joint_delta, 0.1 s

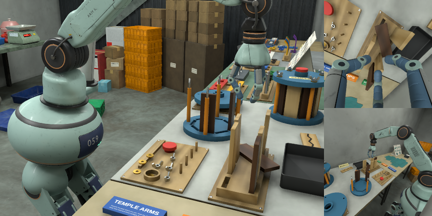R joints -2 33 70 0 69 1, 586 21 236, 1 1 -100, 100 1 1, 33, tips 0 -25 147, 21 12 146, -21 12 146. Torso joints 271. Base. Camera 698 -905 516, -36 87 -33, 92 38 0

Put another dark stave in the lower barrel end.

R555543424507537444499t500501500i500500500m500500500 B500500500
